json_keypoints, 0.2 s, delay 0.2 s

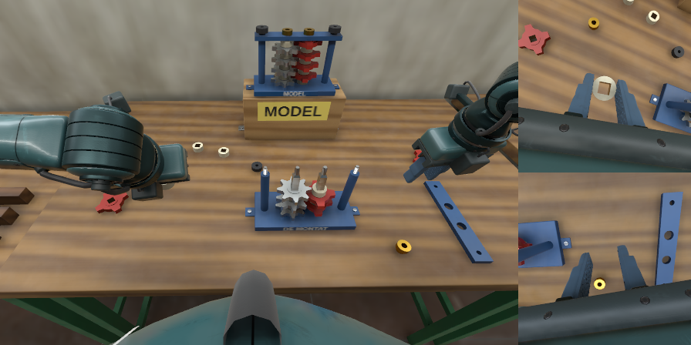R 438 -323 130, 24 4 -97, 15 -99 0, 34. L 415 162 155, 56 9 -82, 16 -99 -1, 29. Base. Camera 110 -2 479, 70 -1 -72, -2 -100 0
{"right": {"points": [408.3, -327.8, 246.3, 433.7, -296.3, 130.1, 441.7, -350.0, 130.0]}, "left": {"points": [347.3, 150.7, 253.4, 418.8, 138.1, 154.8, 411.0, 186.2, 155.0]}, "base": [0.0, 0.0, 0.000]}

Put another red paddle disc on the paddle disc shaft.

{"right": {"points": [491.8, -418.6, 215.3, 499.4, -389.5, 96.0, 512.0, -442.4, 96.3]}, "left": {"points": [361.5, 34.4, 275.1, 430.4, 28.3, 176.5, 429.2, 48.5, 176.5]}, "base": [-0.2, 0.1, 0.000]}
